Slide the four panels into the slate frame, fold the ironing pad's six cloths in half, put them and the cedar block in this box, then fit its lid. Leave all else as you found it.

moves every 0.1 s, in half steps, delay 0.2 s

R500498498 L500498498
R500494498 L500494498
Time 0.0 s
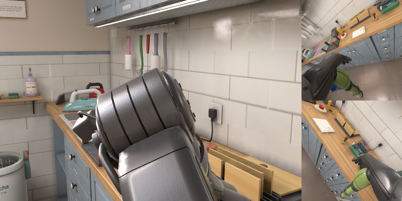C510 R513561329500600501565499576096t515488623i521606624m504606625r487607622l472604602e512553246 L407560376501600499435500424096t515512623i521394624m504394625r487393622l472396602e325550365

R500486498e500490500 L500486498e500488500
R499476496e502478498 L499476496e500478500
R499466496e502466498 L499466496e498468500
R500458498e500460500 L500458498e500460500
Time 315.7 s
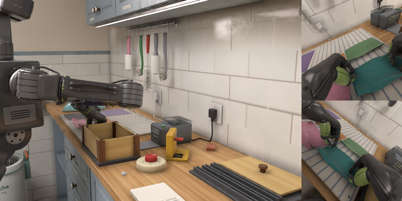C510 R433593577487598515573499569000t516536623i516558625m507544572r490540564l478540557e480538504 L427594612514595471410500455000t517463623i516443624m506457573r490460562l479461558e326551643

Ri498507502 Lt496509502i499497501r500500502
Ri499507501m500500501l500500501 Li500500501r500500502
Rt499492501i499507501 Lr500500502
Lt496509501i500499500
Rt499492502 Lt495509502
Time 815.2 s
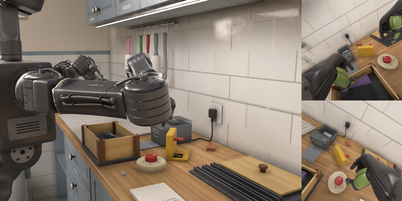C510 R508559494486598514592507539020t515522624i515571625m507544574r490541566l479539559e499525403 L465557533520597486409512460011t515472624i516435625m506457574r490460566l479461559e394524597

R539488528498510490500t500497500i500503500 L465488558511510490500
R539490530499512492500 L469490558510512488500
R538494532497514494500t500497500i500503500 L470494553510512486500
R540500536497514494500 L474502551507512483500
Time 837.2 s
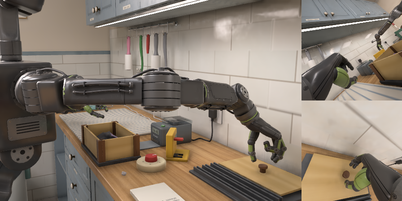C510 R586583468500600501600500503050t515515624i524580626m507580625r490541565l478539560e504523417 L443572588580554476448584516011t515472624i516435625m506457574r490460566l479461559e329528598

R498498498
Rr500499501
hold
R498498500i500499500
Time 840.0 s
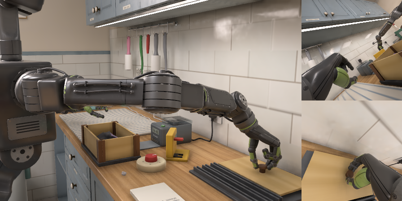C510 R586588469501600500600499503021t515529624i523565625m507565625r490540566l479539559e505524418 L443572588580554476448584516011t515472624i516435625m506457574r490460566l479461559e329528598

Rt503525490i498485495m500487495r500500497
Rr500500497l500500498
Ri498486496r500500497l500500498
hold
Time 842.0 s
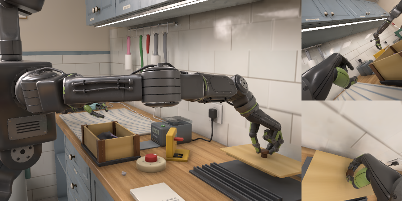C510 R586572469501600500600499504017t516532623i524564625m506566625r490543556l478542551e504520416 L443572588580554476448584516011t515472624i516435625m506457574r490460566l479461559e329528598

R498462498
R498468500
R498476500
R498486500
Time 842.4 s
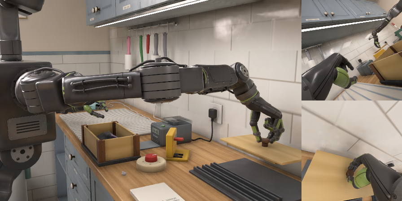C510 R586565469501600500600499504017t516532623i524564625m506566625r490543556l478542551e504517416 L443572588580554476448584516011t515472624i516435625m506457574r490460566l479461559e329528598

R498492500
hold
hold
R490490502
R481486505
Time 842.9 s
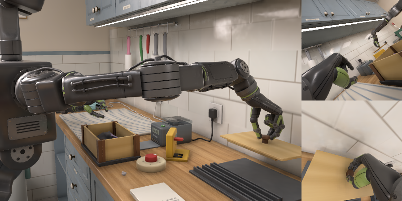C510 R586564469501600500600499504017t516532623i524564625m506566625r490543556l478542551e504517417 L443572588580554476448584516011t515472624i516435625m506457574r490460566l479461559e329528598

R469480511e494486491
R460474515
R451470520
R443470523
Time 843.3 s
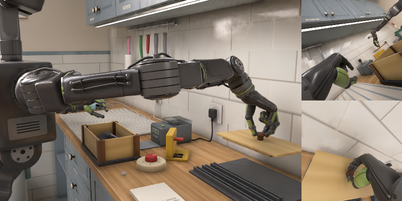C510 R581561471501600500600499504017t516532623i524564625m506566625r490543556l478542551e503514414 L443572588580554476448584516011t515472624i516435625m506457574r490460566l479461559e329528598

R439476526500502500500
R436484528
R436490528
R436494528
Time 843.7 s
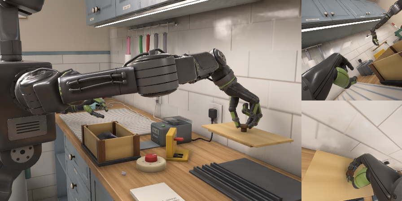C510 R568557477501600500600499503017t516532623i524564625m506566625r490543556l478542551e501513411 L443572588580554476448584516011t515472624i516435625m506457574r490460566l479461559e329528598

R436496528
R434496531
R434496531
R434496531e502486512
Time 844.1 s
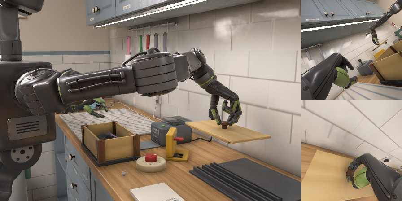C510 R554556484501600500600499503017t516532623i524564625m506566625r490543556l478542551e501512411 L443572588580554476448584516011t515472624i516435625m506457574r490460566l479461559e329528598

R434496531
R434496531
R434496531
R436496528
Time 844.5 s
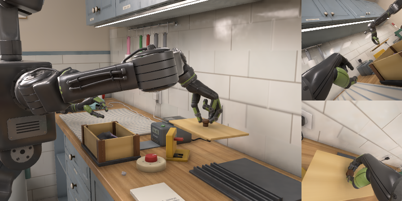C510 R538556492501600500600499503017t516532623i524564625m506566625r490543556l478542551e502510414 L443572588580554476448584516011t515472624i516435625m506457574r490460566l479461559e329528598

R436498528
R436498530
R436496530
R436496528e504482538
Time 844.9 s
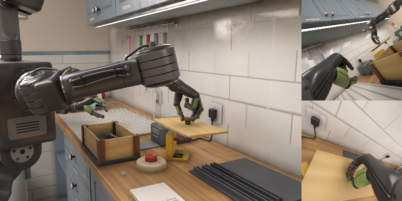C510 R524556499501600500600499503017t516532623i524564625m506566625r490543556l478542551e503508420 L443572588580554476448584516011t515472624i516435625m506457574r490460566l479461559e329528598

R436496528e503480542
R434496531e503482546
R436496530e502484550
R436496528e500484553
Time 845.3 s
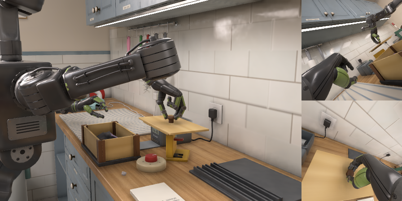C510 R510556506501600500600499503017t516532623i524564625m506566625r490543556l478542551e504504429 L443572588580554476448584516011t515472624i516435625m506457574r490460566l479461559e329528598

R436496528e499484555
R436496528e495484559
R436498528t506535483i497479492e491478558
R436496528e481464560
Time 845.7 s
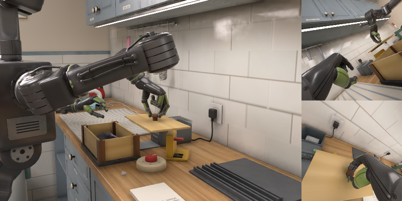C510 R498556512501600500600499503017t516532623i524564625m506566625r490543556l478542551e503500441 L443572589580554476448584516011t515472624i516435625m506457574r490460566l479461559e329528598

R436496528e475458561
R438496528e469456562
R438496528e469464562
R438496528e472480563
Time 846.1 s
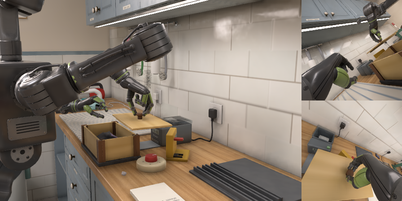C510 R483556520501600500600499503017t517532624i525564625m506565624r490543556l478542551e498492454 L443572589580554476448584516011t515472624i516435625m506457574r490460566l479461559e329528598

R436498528e469482562
R436500528e457470560
R437502526e455474560
R439506524t503536482i496478491e463490559
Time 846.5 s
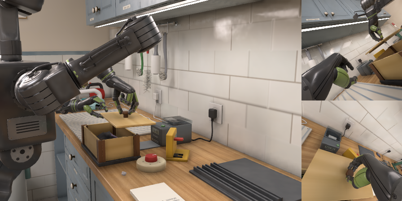C510 R469557526501600500600499503017t518532624i525564625m506565624r490543556l478542551e490486468 L443572589580554476448584516011t515472624i516435625m506457574r490460566l479461559e329528598

R447512521e468502554
R456514515
R467508509
R479504505
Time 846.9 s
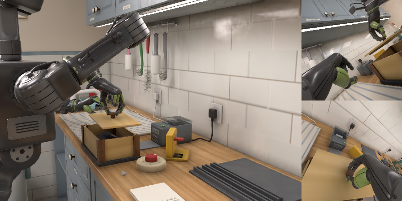C510 R459559531501600500600499503017t517532624i525563625m506565624r490543556l478542551e483485479 L443572589580554476448584516011t515472624i516435625m506457574r490460566l479461559e329528598

R490500500
hold
hold
R500498498
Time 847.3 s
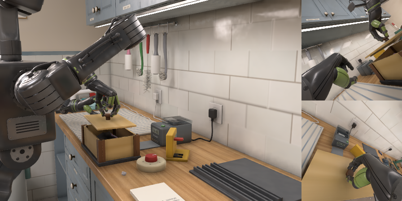C510 R456560532500600500600500503017t517532624i525563625m506565624r490543556l478542551e482486482 L443572589580554476448584516011t515472624i516435625m506457574r490460566l479461559e329528598

hold
hold
R499500496
R499502496502498500500
R500504498
